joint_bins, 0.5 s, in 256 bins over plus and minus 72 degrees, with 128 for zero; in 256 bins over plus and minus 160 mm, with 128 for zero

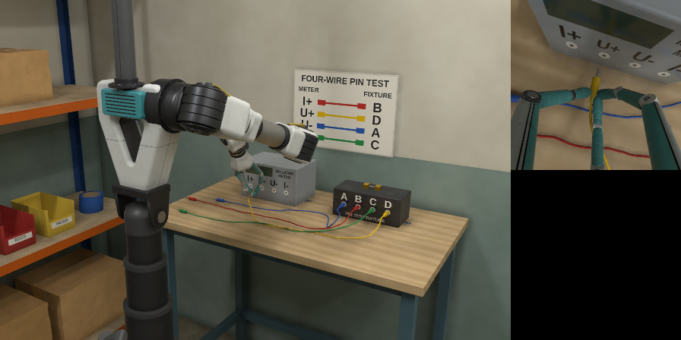R joints 66 17 -78 83 -140 79 -11, 644 44 53, 48 -1 -88, -20 -97 -10, 5, tips 0 -14 198, 6 4 199, -1 4 196. Torso joints 462. Base. Camera -990 -990 716, 81 51 -28, 53 -85 0

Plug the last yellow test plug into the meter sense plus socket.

129 124 129 121 129 130 129 26 128 128 128 127 128 127 128 128 128 128 128 128 128
